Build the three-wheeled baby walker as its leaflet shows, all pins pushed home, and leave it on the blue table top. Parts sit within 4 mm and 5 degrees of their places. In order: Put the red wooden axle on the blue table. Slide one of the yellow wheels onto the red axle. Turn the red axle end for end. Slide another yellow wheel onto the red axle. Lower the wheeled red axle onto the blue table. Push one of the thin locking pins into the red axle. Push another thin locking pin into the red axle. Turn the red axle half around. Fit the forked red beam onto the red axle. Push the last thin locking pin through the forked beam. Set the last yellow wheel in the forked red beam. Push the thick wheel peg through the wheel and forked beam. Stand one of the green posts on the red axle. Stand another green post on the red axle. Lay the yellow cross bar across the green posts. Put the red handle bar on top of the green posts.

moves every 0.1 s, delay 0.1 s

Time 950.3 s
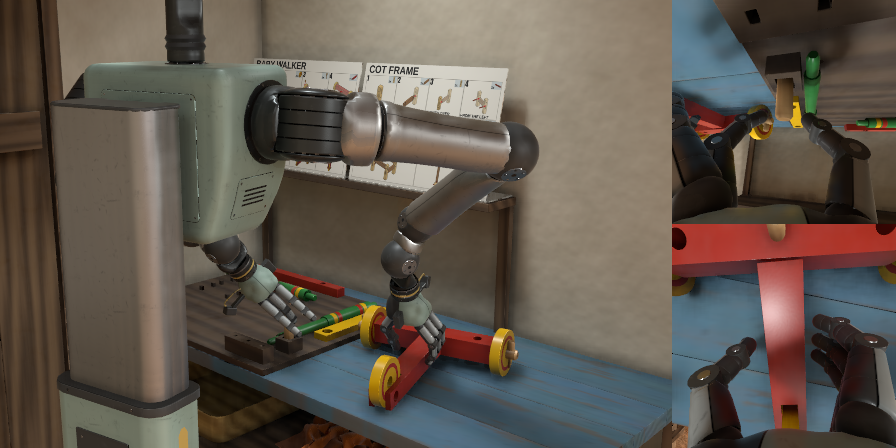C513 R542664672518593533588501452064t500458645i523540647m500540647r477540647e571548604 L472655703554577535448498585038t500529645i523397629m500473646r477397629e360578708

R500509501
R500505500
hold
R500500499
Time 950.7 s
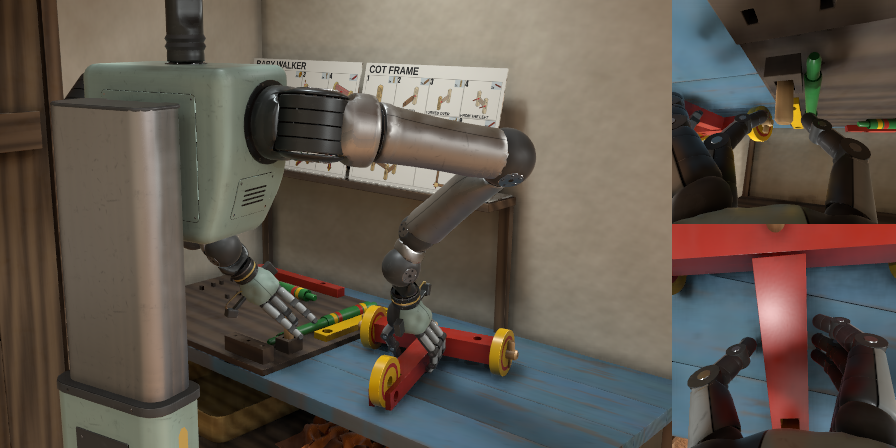C513 R543667673518593533588501452064t500458645i523540647m500540647r477540647e571551605 L472656704554577535448498586038t500529645i523397629m500473646r477397629e361579708

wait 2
Rt500502500i500498500m500498500r500498500 Lt500499500m500501500
Rt500505500i500495500m500495500r500495500 Lt500495500m500504500
Ri500495500r500495500
Rt500505500i500495500m500495500r500495500 Lt500495500m500504500
Rt500505500i500495500m500495500r500495500 Lt500496500m500504500
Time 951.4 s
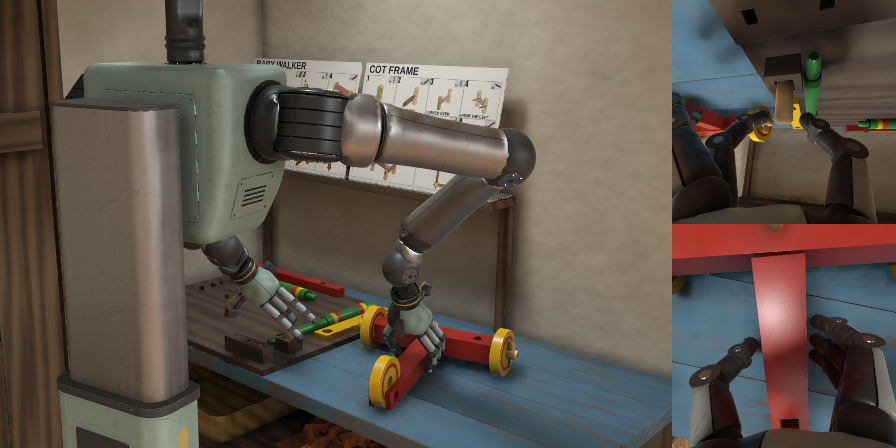C513 R543667673518593534588501452058t500461645i523536647m500537647r477536647e571551605 L472656704554577535448498586033t500526645i523397629m500476646r477397629e361579708

Rt500505500i500495500m500495500r500495500 Lt500496500m500504500
Rt500505500i500495500m500495500r500495500 Lt500496500m500504500
Rt500505500i500495500m500495500r500495500 Lt500496500m500504500
Rt500505500i500499500m500499500r500499500 Lt500496500m500504500
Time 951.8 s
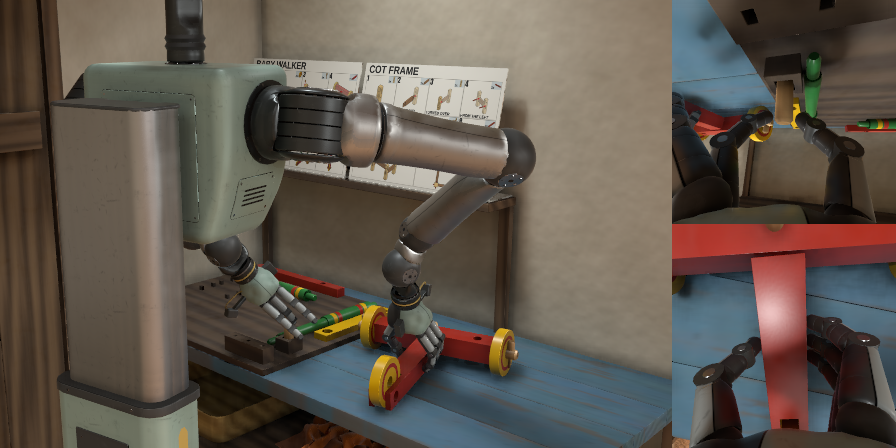C513 R543667673518593534588501452048t500466645i523532647m500532647r477531647e571551605 L472656704554577535448498586024t500522645i523397629m500480646r477397629e361579708

Rt500504499i500498499m500498499r500498499 Lt500496500m500504500
Rt500513496i500493498m500493498r500493498 Lt500498500m500501500
Rt500522493i500487497m500487497r500487497 Lt500492497i500502502m500513495r500502502
Rt500524492i500486497m500486497r500486497 Lt500484493i500505504m500525488r500505504
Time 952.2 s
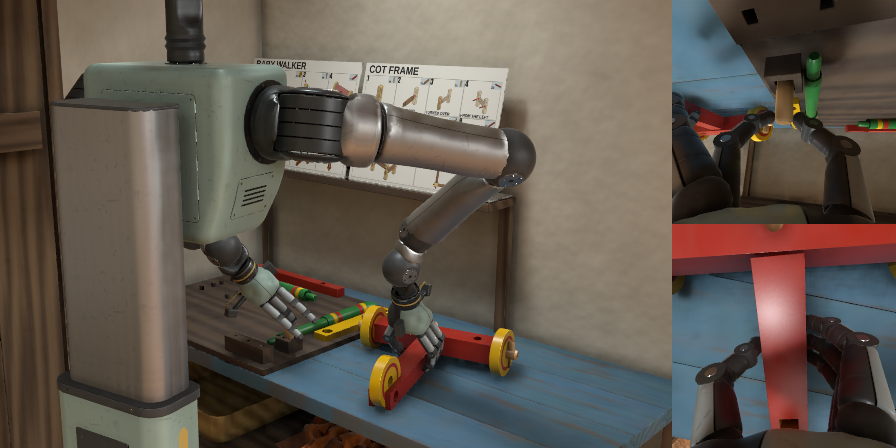C513 R543667673518593534588501452044t500469645i523531646m500530646r477530647e571551605 L472656704554577535448498586019t500519645i523397629m500482647r477397629e361579708

Ri500485497m500486497r500485497 Lt500477489i500506505m500534481r500506505
Rt500524492 Li500506505r500506505
Ri500486497r500486497 Li500506505r500506505
Li500507505m500533482r500507505
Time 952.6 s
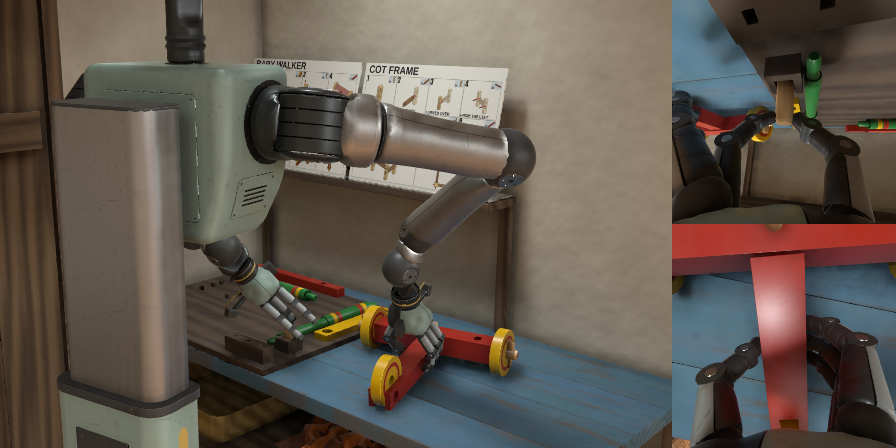C513 R543667673518593533588500452043t500469644i523529646m500529646r477529646e571551605 L472656704554577535448498586015t500517644i523403634m500485646r477403634e361579708

Li500507505r500507505
Li500507504r500507504
L499499499i500507504r500507504
L499495499i500507504r500507504
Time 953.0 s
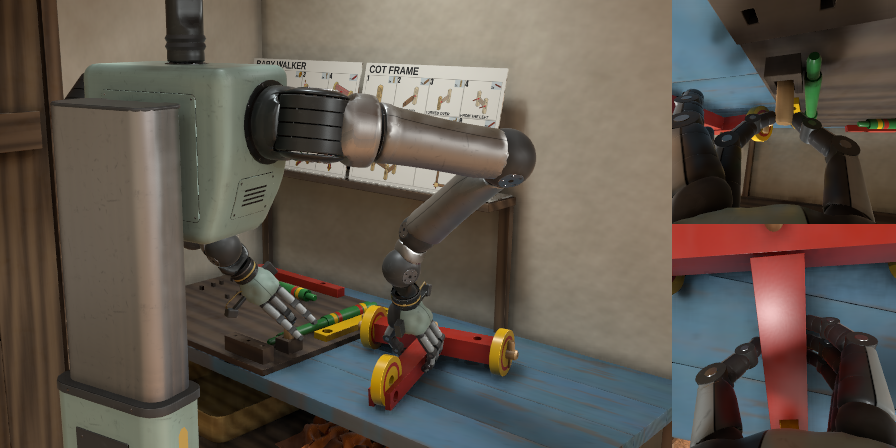C513 R543667673518593533588500452043t500469644i523529646m500529646r477529646e571551605 L472656704554577535448498586015t500517644i523411639m500485646r477411639e361579708

R499498500499500501500 L499489500i500507504r500507504
R499497500498500501500 L499479500
R499496500498500501500 L499472499
R499495499498500501500 L499473498498499499500i500503501r500503501e500489506
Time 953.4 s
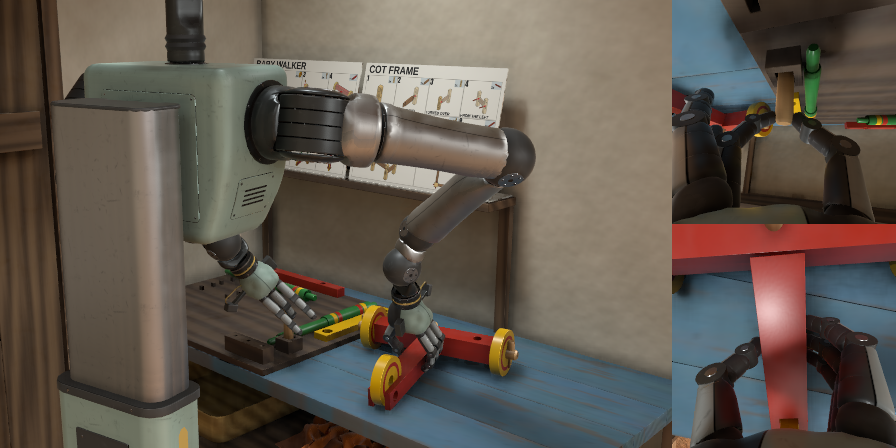C513 R543667673517593532588500452043t500469644i523529646m500529646r477529647e570551606 L472651704554577535448498586015t500517644i523419644m500485646r477419644e360577708

R500495499498500501500 L500478496496497498500e503492505
R500495500498499501500 L502485494493494496500e502497502
R499495500497499502500 L503495492491492494500e500502499
R499495499 L503501489489491493500
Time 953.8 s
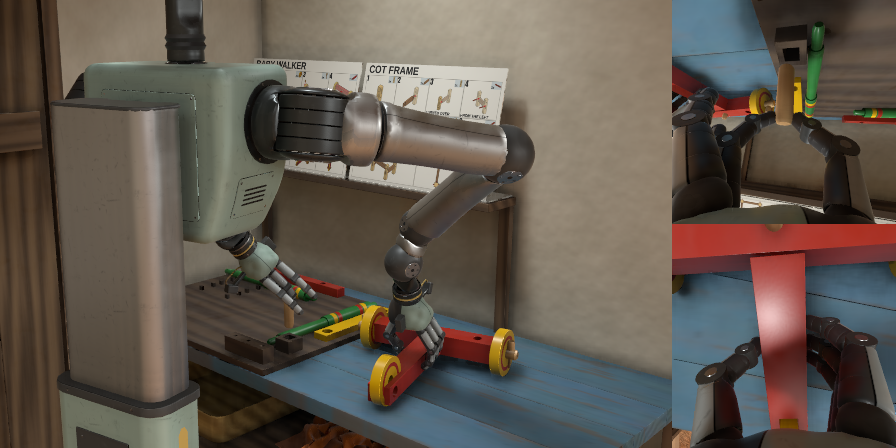C513 R543666673515594529588500452043t500469644i523529646m500529646r477529647e570550607 L473642703555577533444505583015t500517644i523422645m500485646r477422645e359574710

R499496499498500501500 L503504488487490492500
R499497499498500501500 L504506488487489491500
R499497499 L504507487487489492500
L505507485486489492500
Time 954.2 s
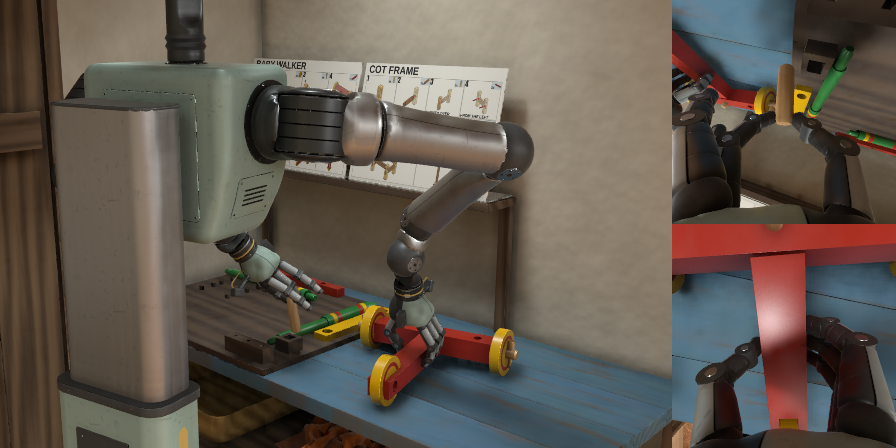C513 R543665673513596526588501452043t500469644i523529646m500529646r477529647e570549608 L475643698559576527434526570015t500517644i523422645m500485646r477422645e358577708

L506508485486490492500
L506508485487490493500
L505508484486490493500
L505509483486490493500
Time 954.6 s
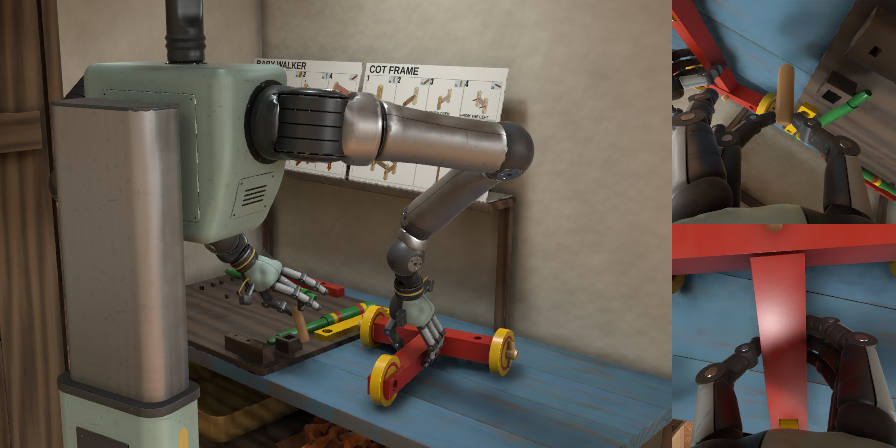C513 R543665673513596526588501452043t500469644i523529646m500529646r477529647e570549608 L477647692564574521428547551015t500517644i523422645m500485646r477422645e357582704

L506509483486490493500
L506509482486490493500
L506508483486490493500
L506508483485490494500
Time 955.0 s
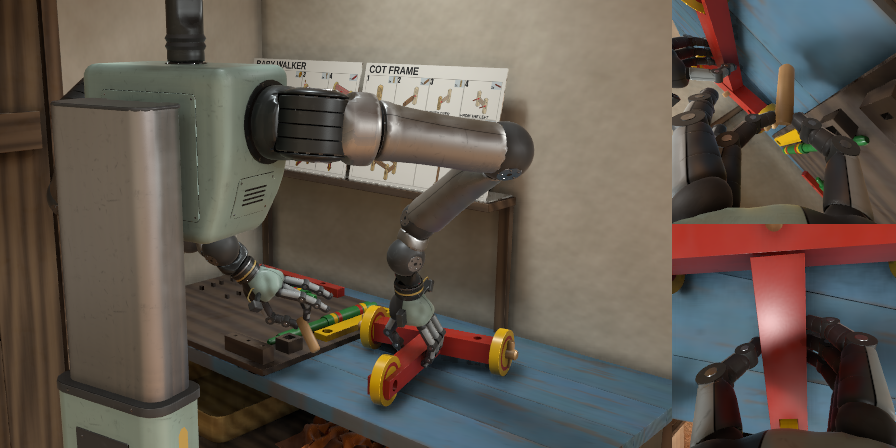C513 R543665673513596526588501452043t500469644i523529646m500529646r477529647e570549608 L480651684568571515428563528015t500517644i523422645m500485646r477422645e357587700

L506509483485490495500e504509493
L506509483484490495500e504509493
L506509483484491495500e503510492
L505509483485491495500e502511490
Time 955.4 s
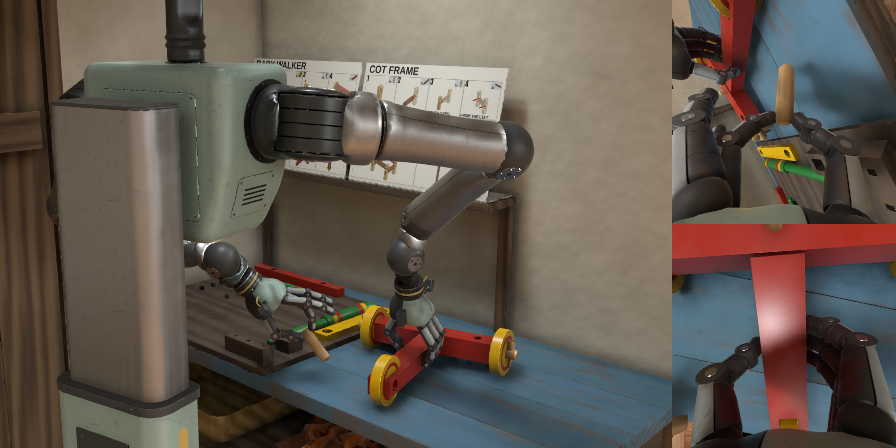C513 R543665673513596526588501452043t500469644i523529646m500529646r477529647e570549608 L483655677572569510431572500015t500517644i523422645m500485646r477422645e358592696

L505509483485491495500
L506508483484491495500
L506507485484491495500
L505508486484492496500
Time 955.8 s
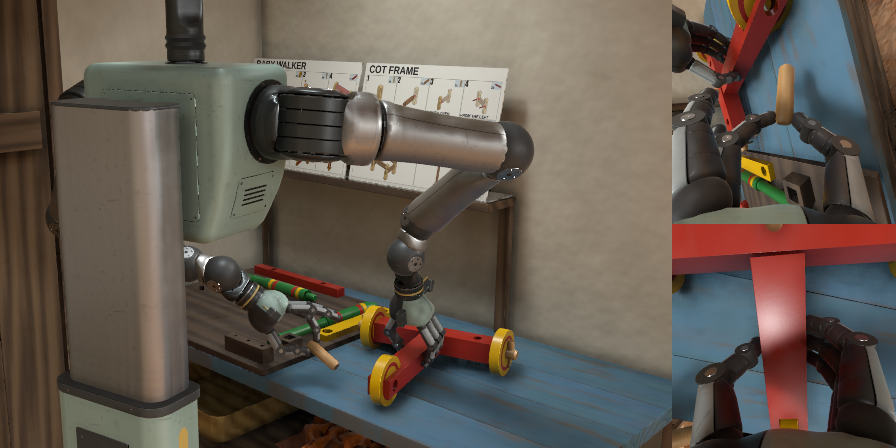C513 R543665673513596526588501452043t500469644i523529646m500529646r477529647e570549608 L486660670576565504438574473015t500517644i523422645m500485646r477422645e359597691

L505508485484492497500
L504507486483492497500
L504506487483492496500
L504506489484492497500
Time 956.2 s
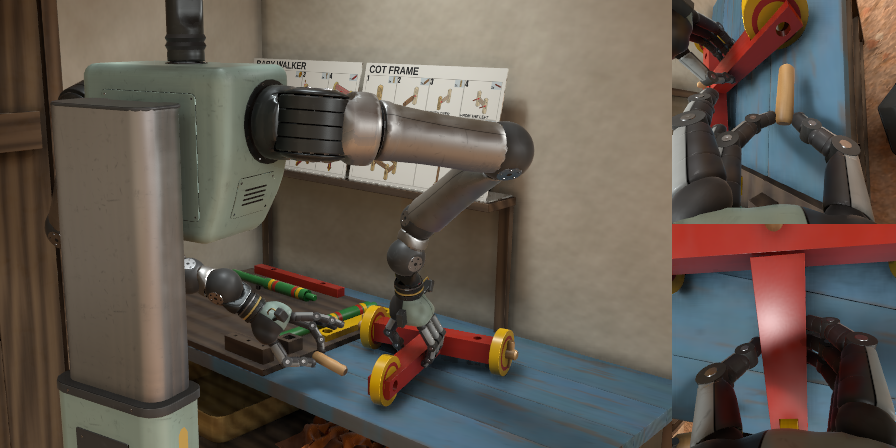C513 R543665673513596526588501452043t500469644i523529646m500529646r477529647e570549608 L489663663579562498447566448015t500517644i523422645m500485646r477422645e359601686

L505505489484492498500
L508504488487494498500
L513503487491496498500e512509495
L515501488495498499500
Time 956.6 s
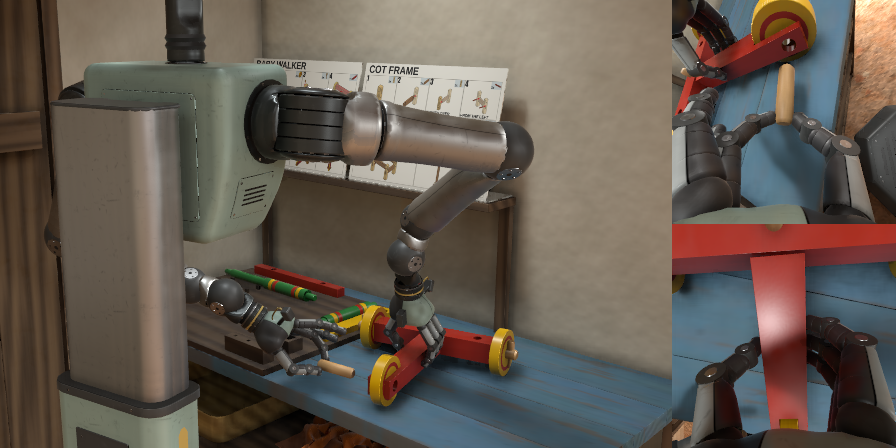C513 R543665673513596526588501452043t500469644i523529646m500529646r477529647e570549608 L491666659581558493456554428015t500517644i523422645m500485646r477422645e361604682

L514499491
L508499495
hold
L499499499
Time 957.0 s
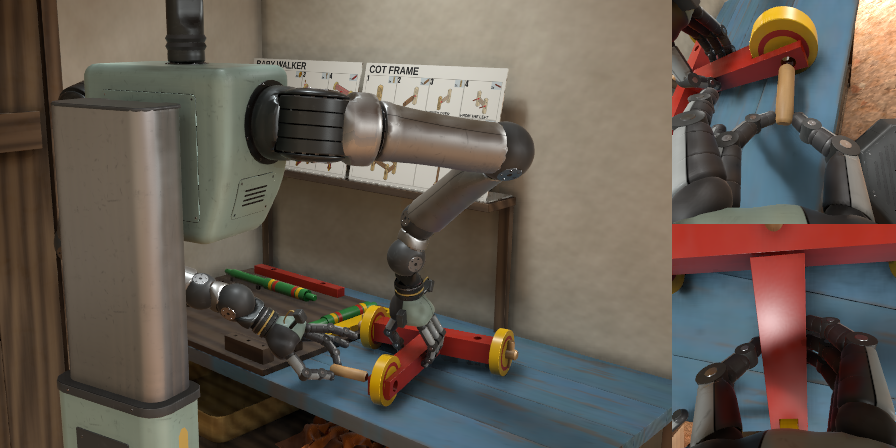C513 R543665673513596526588501452043t500469644i523529646m500529646r477529647e570549608 L497666655582557492457550425015t500517644i523422645m500485646r477422645e366607680

hold
hold
R499498500 L502499500
R500498500 L504500501499499499500
R500498501499500500500 L504500501
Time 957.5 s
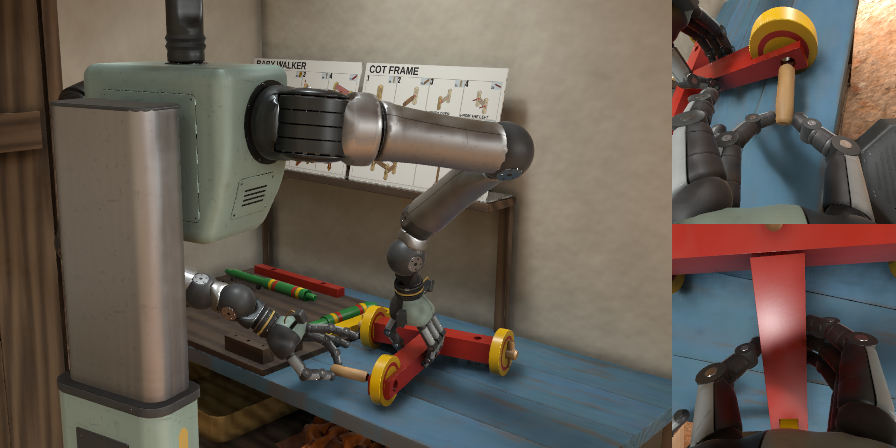C513 R543665673513596526588501452043t500469644i523529646m500529646r477529647e570549608 L498666655582557492457551425015t500517644i523422645m500485646r477422645e366607680

R500497502 L504501501500500499500
R500497503499500501500
R501497503
hold
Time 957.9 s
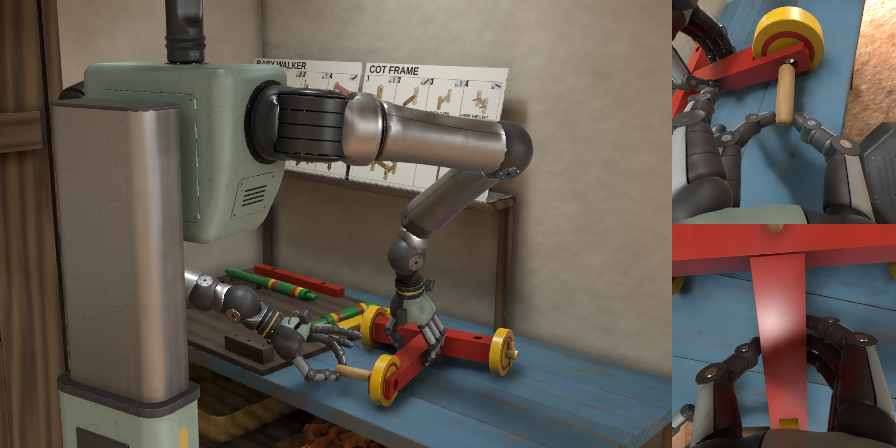C513 R543665674513596524588501452043t500469644i523529646m500529646r477529647e570548609 L500667655583556492459550424015t500517644i523422645m500485646r477422645e368608680

hold
R499498500
hold
hold
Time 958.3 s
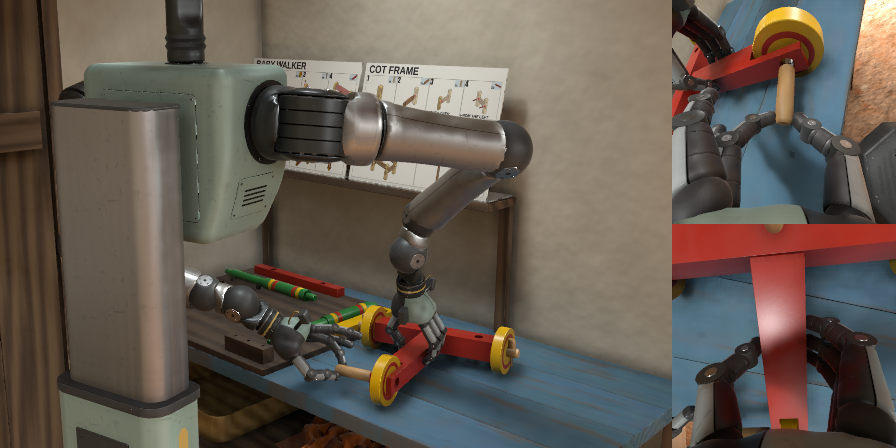C513 R544664674512596524588501452043t500469644i523529646m500529646r477529647e570548609 L500667655583556492459551424015t500517644i523422645m500485646r477422645e368608680

hold
L500499499
L502499498
L504499497
L505499497
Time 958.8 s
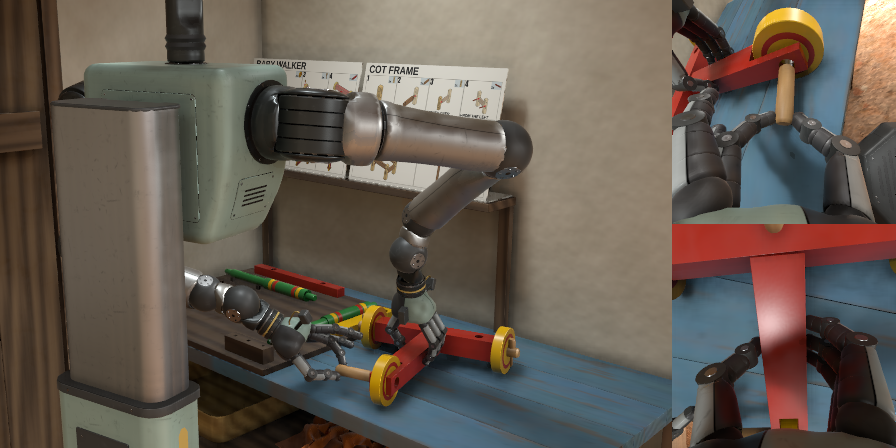C513 R544664674512596524588501452043t500469644i523529646m500529646r477529647e570548609 L500667655583556492459550424015t500517644i523422645m500485646r477422645e368608680

L505499497
L504500497
L503500497
L504499497
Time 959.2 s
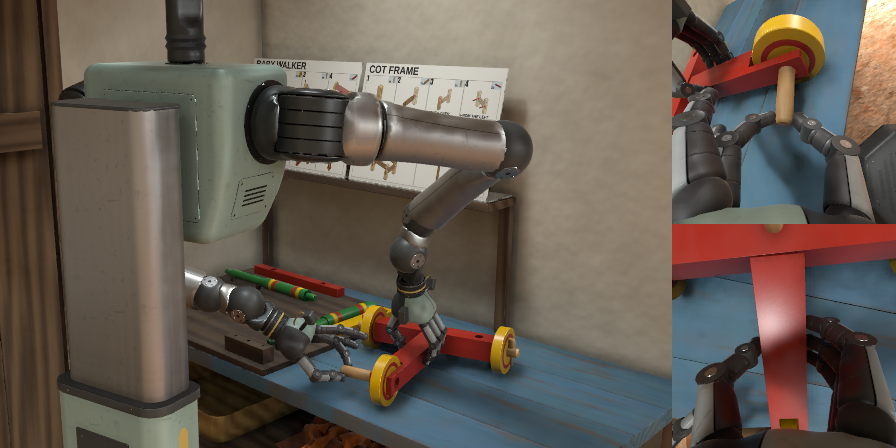C513 R544664674512596524588501452043t500469644i523529646m500529646r477529647e570548609 L503667654583556492459551424015t500517644i523422645m500485646r477422645e370609679

L504499496
L504499497
L504499497
L504499497
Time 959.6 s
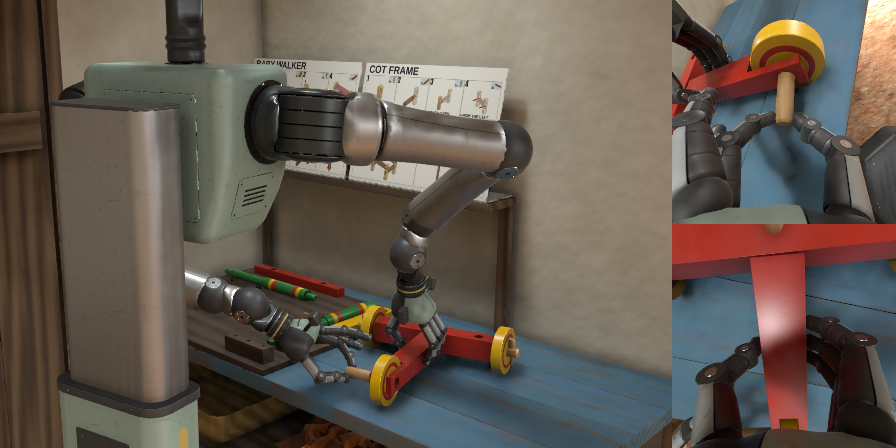C513 R544664674512596524588501452043t500469644i523529646m500529646r477529647e570548609 L505667653583556492459550424015t500517644i523422645m500485646r477422645e372610678

L504499497
L504499497
L504499497
L504500497
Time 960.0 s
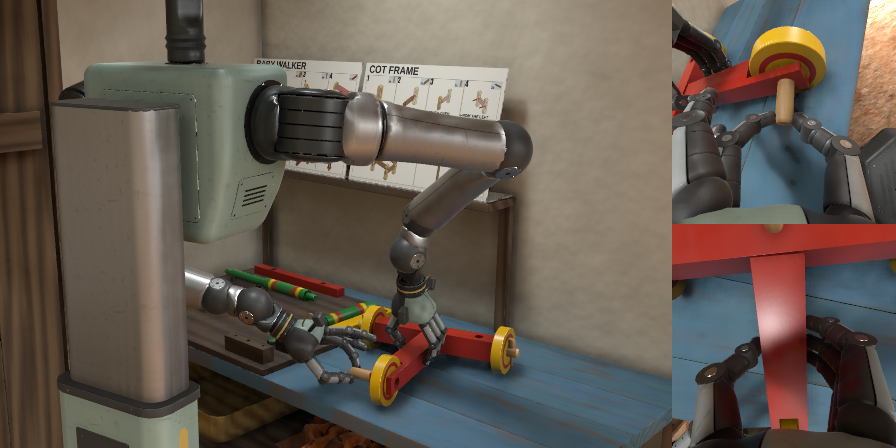C513 R544664674512596524588501452043t500469644i523529646m500529646r477529647e570548609 L507667651583556492459550424015t500517644i523422645m500485646r477422645e374611677

L504500496
L504499496
L503499497
L503499497
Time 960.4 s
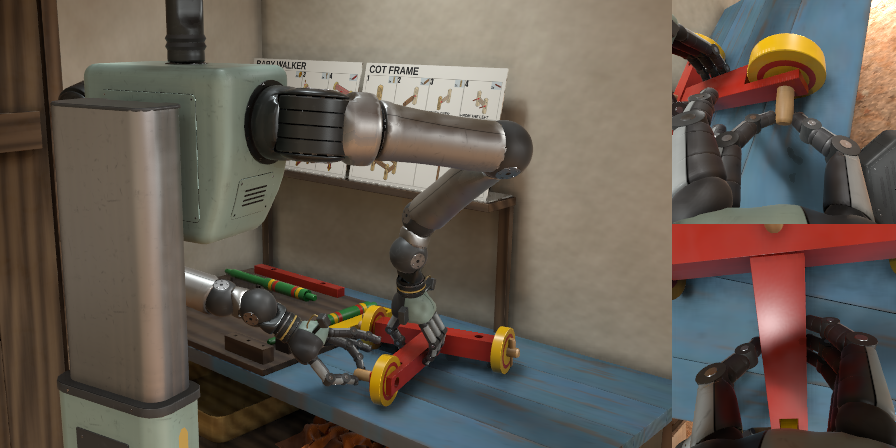C513 R544664674512596524588501452043t500469644i523529646m500529646r477529647e570548609 L509667650583556492459550424015t500517644i523422645m500485646r477422645e376612676

L504499497e507499503
L504499497e507499503
L504499497e506501500
L504499496e505502498
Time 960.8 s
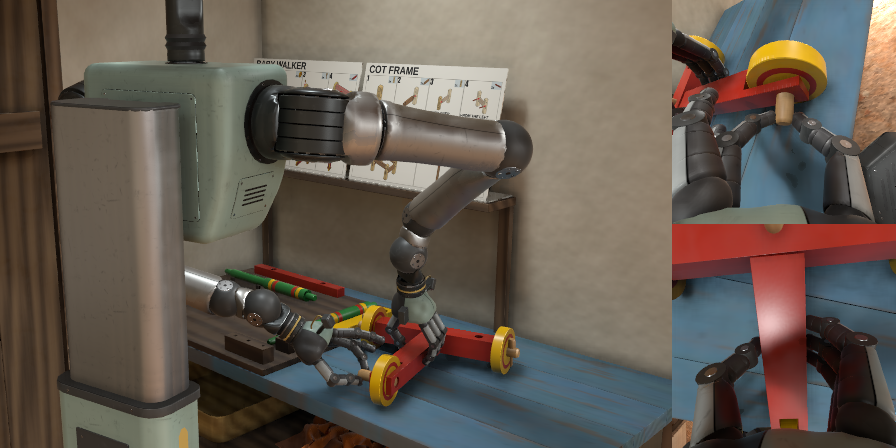C513 R544664674512596524588501452043t500469644i523529646m500529646r477529647e570548609 L511667649583556492459551424015t500517644i523422645m500485646r477422645e379612676

L504499497
L504499497
L504499497
L503499497
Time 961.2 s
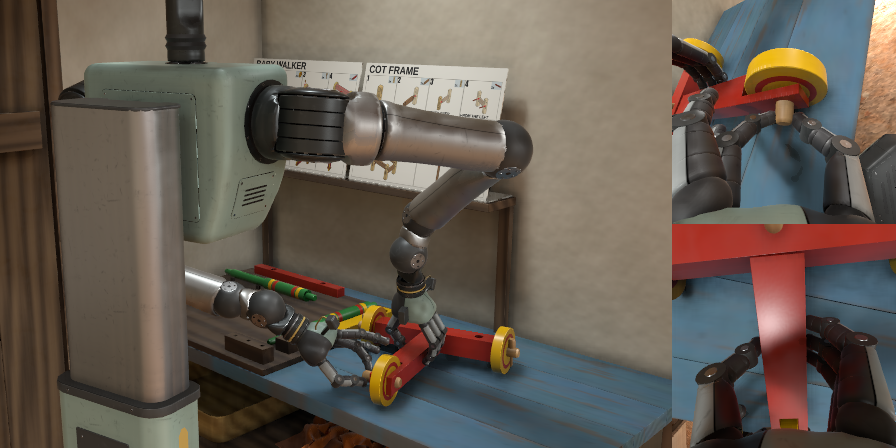C513 R544664674512596524588501452043t500469644i523529646m500529646r477529647e570548609 L513667648583556492459550424015t500517644i523422645m500485646r477422645e381613675

L502499497
L501499498
L500499499
hold
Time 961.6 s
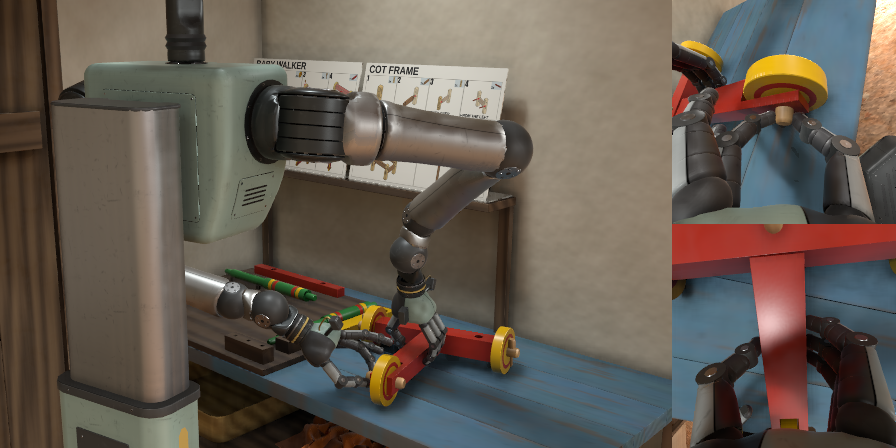C513 R544664674512596524588501452043t500469644i523529646m500529646r477529647e570548609 L515667647583556492459550424015t500517644i523422645m500485646r477422645e382614674

hold
Lt500489496m500518493
Lt500499500m500501500
Lt500501500m500499500
hold
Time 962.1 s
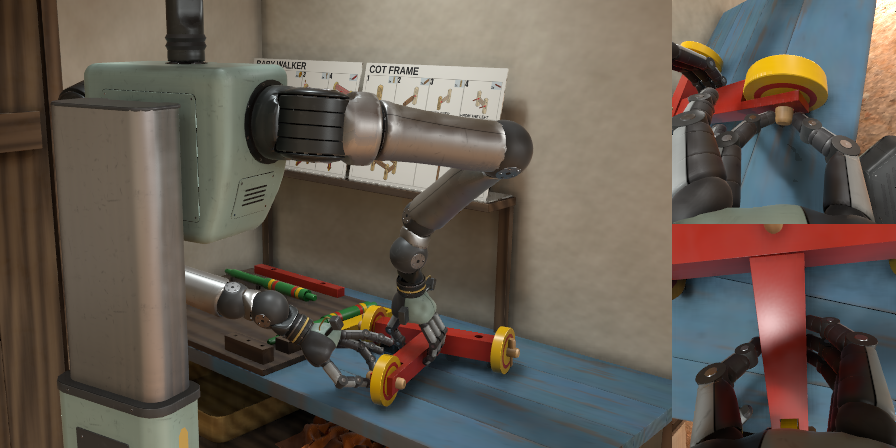C513 R544664674512596524588501452043t500469644i523529646m500529646r477529647e570548609 L515667647583556492459550424016t500518644i523422645m500484646r477422645e382614675

Lt500501500m500501499
Lt500501500m500500499
Lt500506500i500498499m500496499r500498499
Lt500511500i500488493m500491500r500488493
Lt500513500i500483491r500483491
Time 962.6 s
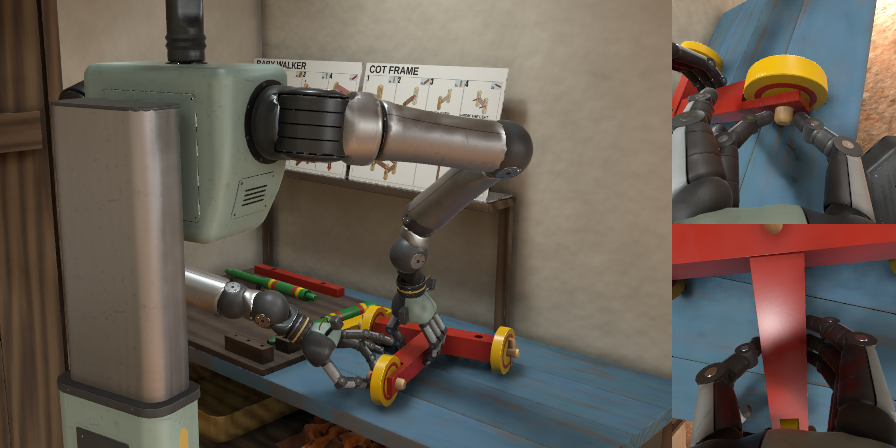C513 R544664674512596524588501452043t500469644i523529646m500529646r477529647e570548609 L515667647583556492459550424023t500521644i523421644m500480646r477421644e382614675

Lt500512501i500484490r500484490
Lt500509501i500488491r500488491
Lt500500501i500496496r500496496
Lt500497500i500495496m500499501r500495496
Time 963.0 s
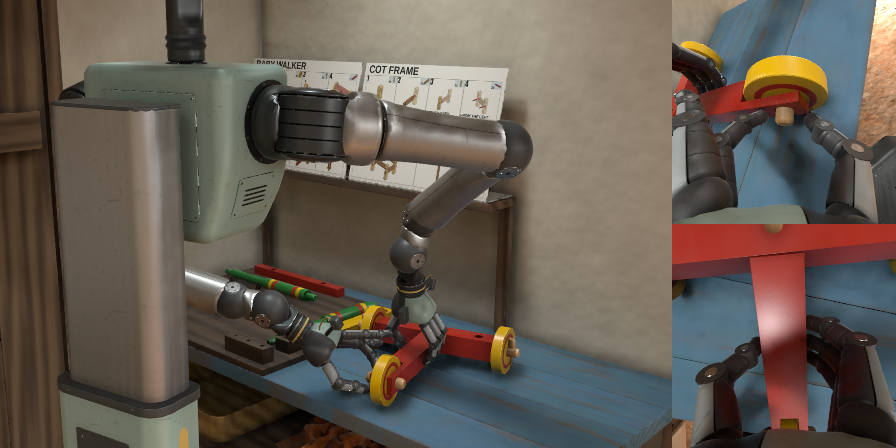C513 R544664674512596524588501452043t500469644i523529646m500529646r477529647e570548609 L515667647583556492459550424042t500533645i523405636m500474646r477405636e382614674

Lt500496500
Lt500497500i500496497m500499501r500496497
Li500496496r500496496
L494498501i500496496r500496496
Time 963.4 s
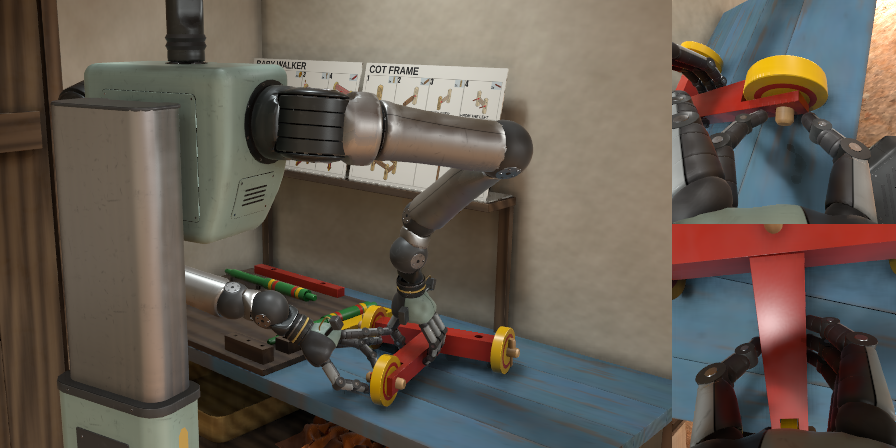C513 R544664674512596524588501452043t500469644i523529646m500529646r477529647e570548609 L515667647583556492459550424038t500530645i523401632m500473647r477401633e382614674

R498498499499500500500 L485495504
R499497499 L476493507
R499496500499500501500 L472490508
L475491508
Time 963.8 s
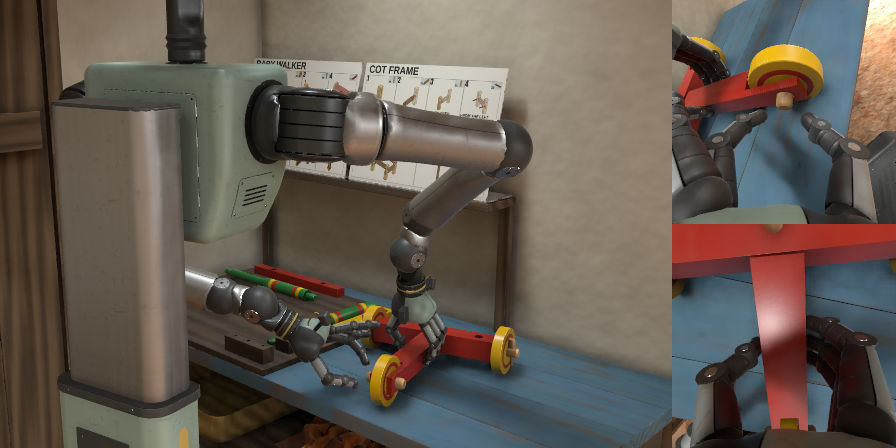C513 R544664674512596523588501452043t500469644i523529646m500529646r477529647e570548609 L508665649583556492458550424038t500529645i523397629m500473647r477398629e377612676

R500497500499499500500 L483494505
L490497502
R500498500501499500500 L496498500
R499499499501500499500
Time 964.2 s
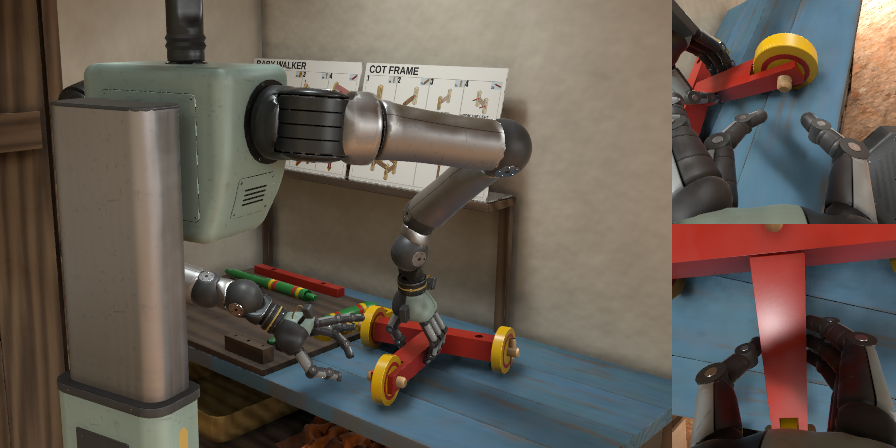C513 R544664675511597523588501453043t500469644i523529646m500529646r477529647e570548609 L502662651583556492459551424038t500529645i523397629m500473647r477397629e369609678

R499499498501500499500
hold
R499499499
hold
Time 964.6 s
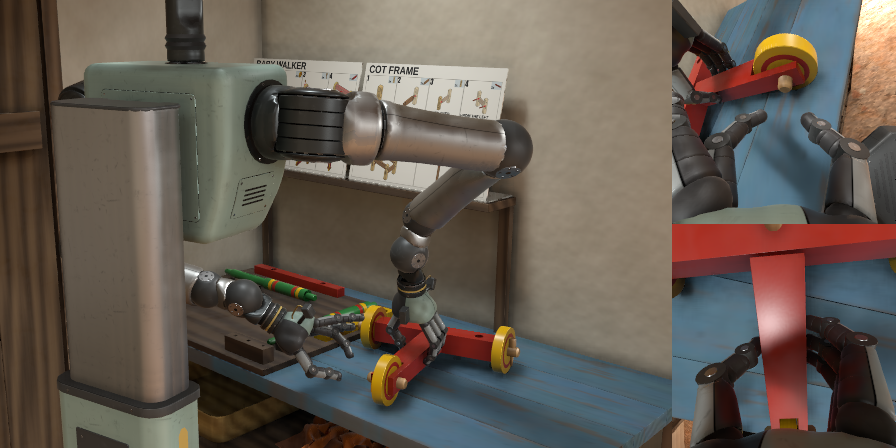C513 R544664674512596524588501453043t500469644i523529646m500529646r477529647e570548609 L502662651583556492459551424038t500529645i523397629m500473647r477397629e369609678

hold
hold
hold
hold
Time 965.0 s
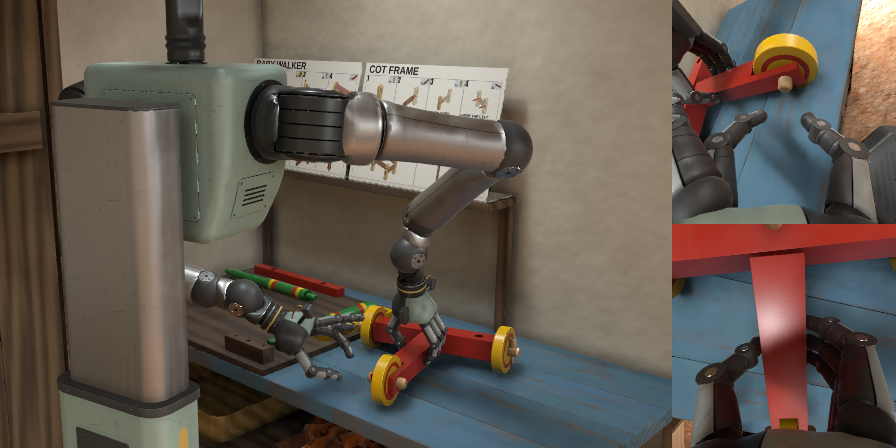C513 R544664674512596524588501453043t500469644i523529646m500529646r477529647e570548609 L502662651583556492459551424038t500529645i523397629m500473647r477397629e369609678

R499497499499500500500
R499496500499500501500
R499497500499500501500
R500497500
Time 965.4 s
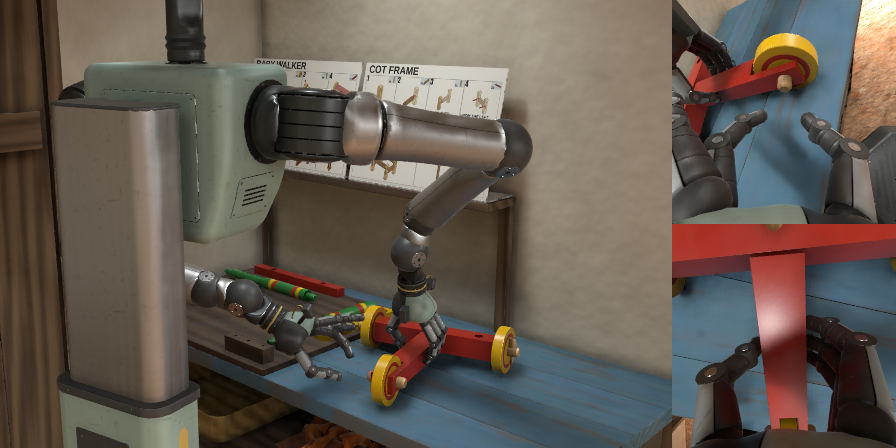C513 R544664674511597523588501453043t500469644i523529646m500529646r477529647e570548609 L502662651583556492459551424038t500529645i523397629m500473647r477397629e369609678

R500497500500499500500
R500498500
Rt500523493r500485496
R499499499501499499500
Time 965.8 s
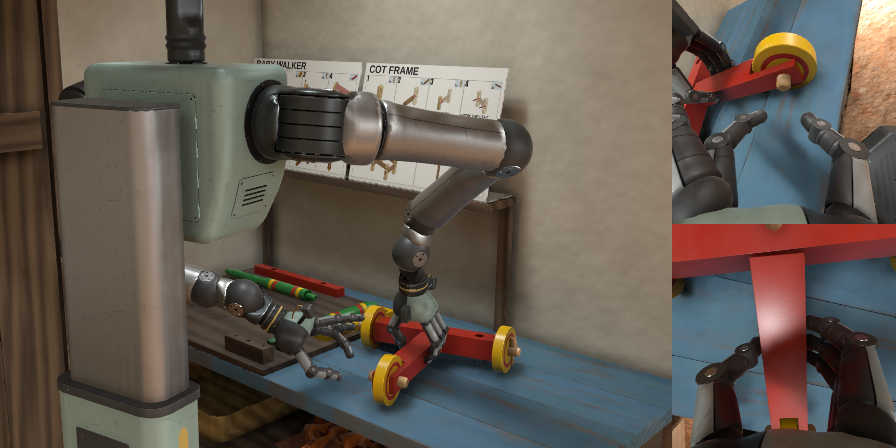C513 R545664675511597523589501454043t500469644i523529646m500529646r477529647e570548609 L502662651583556492459551424038t500529645i523397629m500473647r477397629e369609678

hold
hold
hold
hold
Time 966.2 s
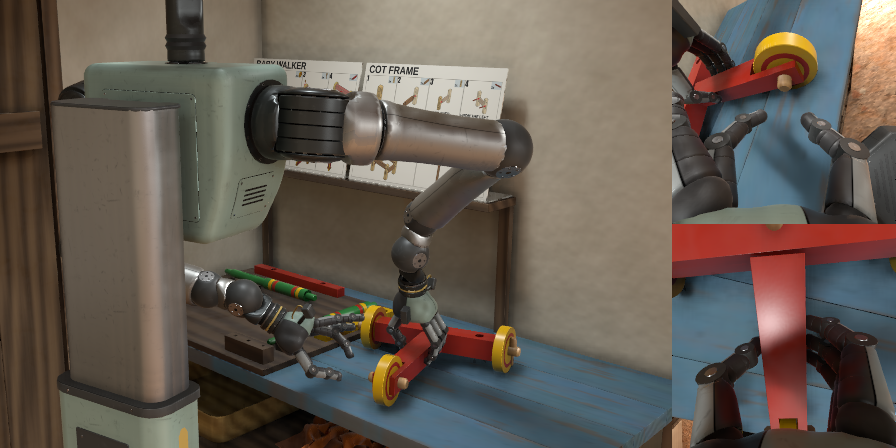C513 R545664675512596524589501454043t500469644i523529646m500529646r477529647e570548609 L502662651583556492459551424038t500529645i523397629m500473647r477397629e369609678

hold
R499497499499500501500
hold
R500497500
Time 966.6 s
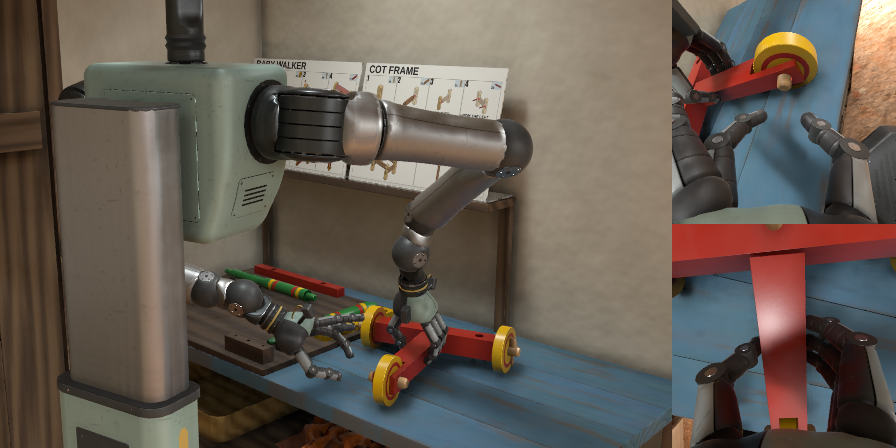C513 R545664675511597523589501454043t500469644i523529646m500529646r477529647e570548609 L502662651583556492459550424038t500529645i523397629m500473647r477397629e369609678

R500497500499499500500
R500497500
R500497500500499500500
R500498499501499500500
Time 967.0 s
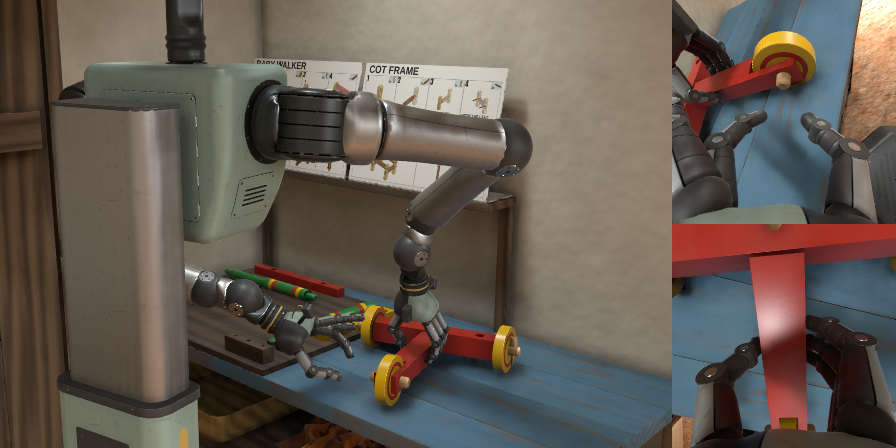C513 R545664675511597523589501455043t500469644i523529646m500529646r477529647e570547609 L502662651583556492459550424038t500529645i523397629m500473647r477397629e369609678

hold
R499499499501500499500
R499499499501500499500
hold
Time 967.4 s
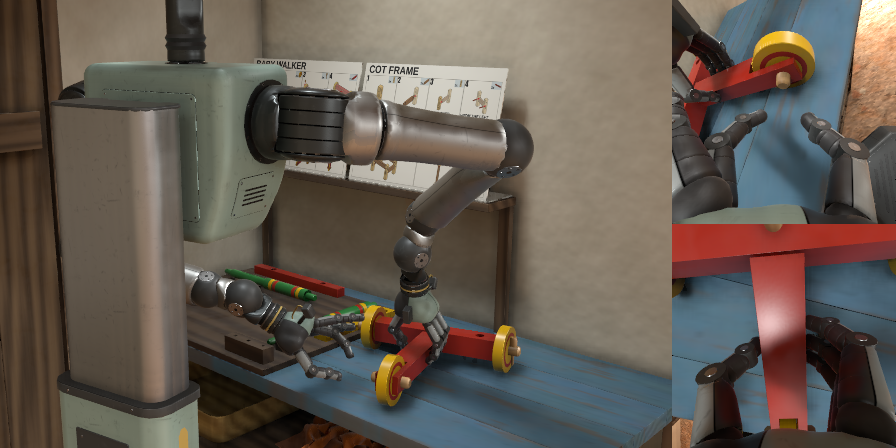C513 R545664675511596524590501456043t500469644i523529646m500529646r477529647e570548608 L502662651583556492459551424038t500529645i523397629m500473647r477397629e369609678

hold
Rt500512497i500493499m500494499r500493498
Rt500501500i500499500m500499500r500500501
Rt500499500i500501500m500501500r500501500
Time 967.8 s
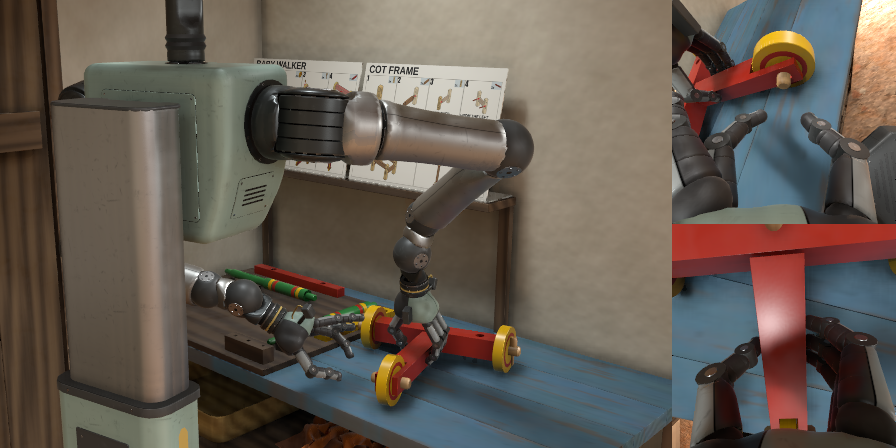C513 R545664675511596524590501456043t500469645i523529647m500529646r477529647e570548608 L502662651583556492459551424038t500529645i523397629m500473647r477397629e369609678

hold
Rt500500499i500501500m500501500r500501500
Rt500499500i500501500m500501500r500501500
Rt500496500i500505500m500505500r500505500
Rt500491500i500508500m500508500r500509500
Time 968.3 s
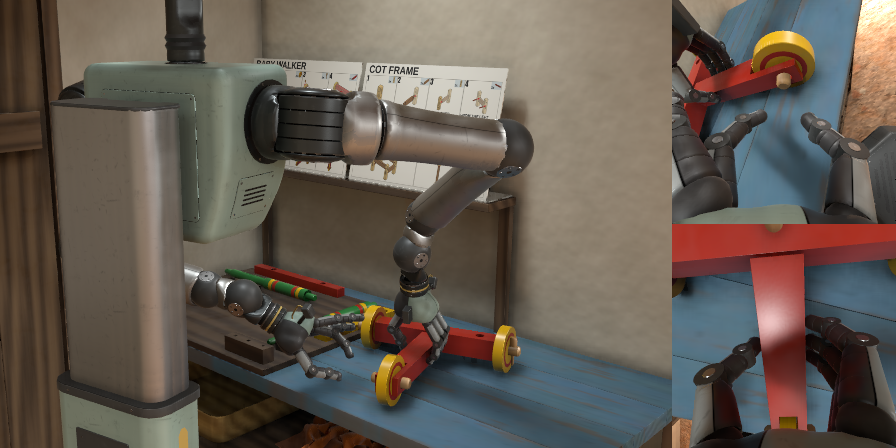C513 R545664675511596524590501456047t500466645i523531647m500531647r477531647e570548608 L502662651583556492459551424038t500529645i523397629m500473647r477397629e369609678

Rt500491500i500509500m500509500r500509500
Rt500494500
hold
hold
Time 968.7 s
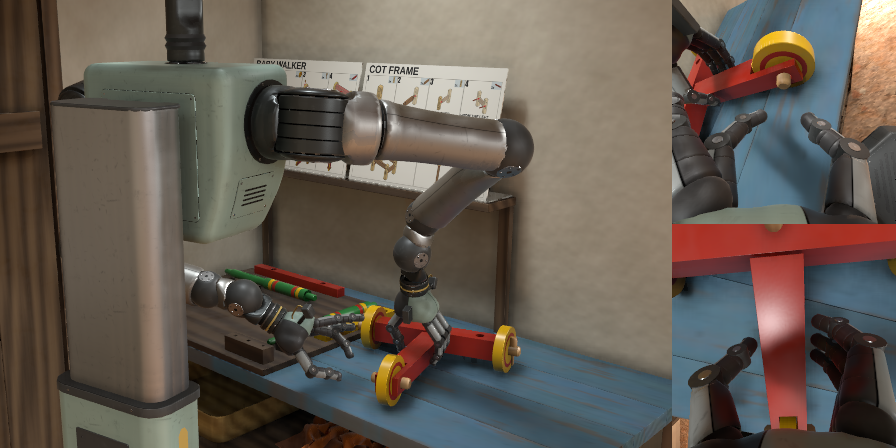C513 R545664675511596524590501456063t500459645i523540647m500539647r477540647e570548608 L502662651583556492459551424038t500529645i523397629m500473647r477397629e369609678

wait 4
R499495499
R498487498
R498477497
R498470496
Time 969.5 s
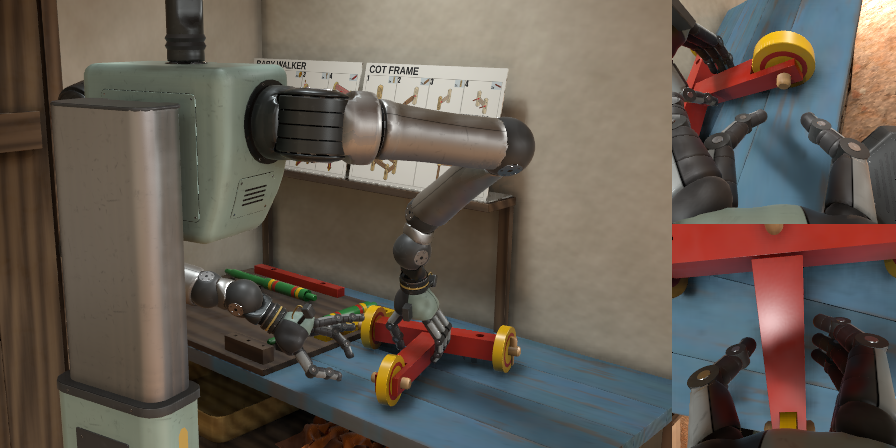C513 R545662674511596524590501456065t500458645i523541647m500541647r477541647e571546608 L502662651583556492459551424038t500529645i523397629m500473647r477397629e369609678

R497467496
R497467496e503479496
R498473496
R499482497
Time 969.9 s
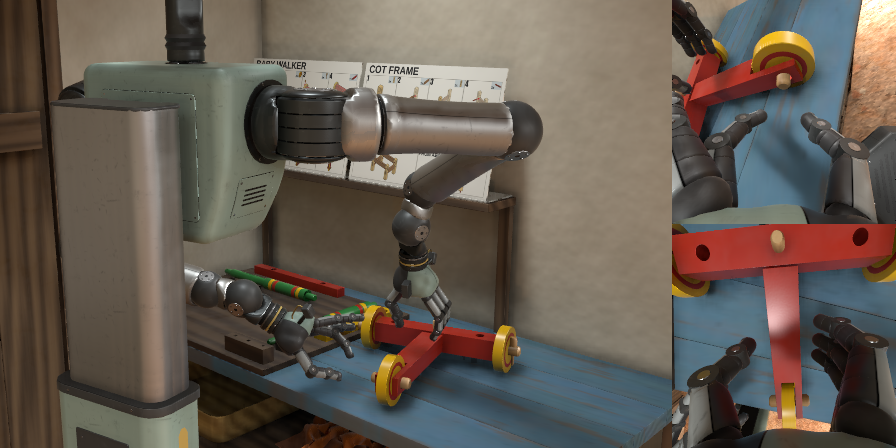C513 R544648673511596525590501456065t500458645i523541647m500541647r477541647e573538604 L502662651583556492459551424038t500529645i523397629m500473647r477397629e369609678

R499490498
R499495499
hold
hold
